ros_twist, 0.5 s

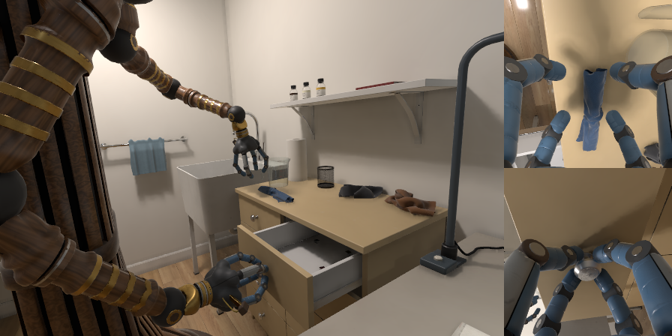R 342 -173 44, 98 15 -14, -21 68 -70, 26, tips 0 -21 178, 22 0 178, 0 24 178, -25 0 179. L 602 280 253, 24 0 -97, 69 70 17, 80, tips 0 50 179, 50 0 179, 0 -50 179, -50 0 179. Base. Camera 0 -781 494, 48 86 -18, 86 -50 -7

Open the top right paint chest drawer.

right_twist: {linear: {x: -0.040, y: 0.001, z: 0.000}, angular: {x: 0.00, y: 0.00, z: 0.00}}
right_gripper: {position: 0.011}
right_thumb: {thumb_x: 0.000, thumb_y: 0.000, thumb_z: 0.000}
right_index: {index_x: 0.000, index_y: 0.000, index_z: 0.000}
right_middle: {middle_x: 0.000, middle_y: 0.000, middle_z: 0.000}
right_ring: {ring_x: 0.000, ring_y: 0.000, ring_z: 0.000}
left_twist: {linear: {x: 0.000, y: 0.000, z: 0.000}, angular: {x: 0.00, y: 0.00, z: 0.00}}
left_gripper: {position: 0.079}
left_thumb: {thumb_x: 0.000, thumb_y: 0.000, thumb_z: 0.000}
left_index: {index_x: 0.000, index_y: 0.000, index_z: 0.000}
left_middle: {middle_x: 0.000, middle_y: 0.000, middle_z: 0.000}
left_ring: {ring_x: 0.000, ring_y: 0.000, ring_z: 0.000}
cmd_vel: {linear: {x: 0.000, y: 0.000}, angular: {z: 0.000}}
